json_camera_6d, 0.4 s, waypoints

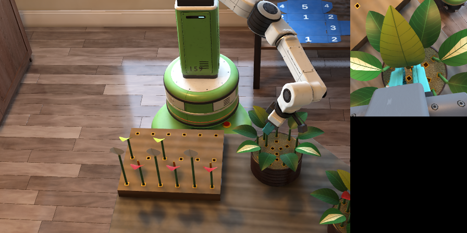R 328 41 1898, -24 50 83, 60 -60 53, 17. Base. Camera 2351, -8 -70 -71
{"arm": {"position": [0.328, 0.041, 1.898], "rotation": [-0.763, -0.628, 0.154, 0.599, -0.597, 0.533], "gripper": 0.017}, "base": [0.000, 0.000, 0.000]}

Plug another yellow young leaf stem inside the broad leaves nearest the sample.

{"arm": {"position": [0.330, 0.036, 1.890], "rotation": [-0.766, -0.624, 0.154, 0.596, -0.599, 0.535], "gripper": 0.016}, "base": [0.000, 0.000, 0.000]}
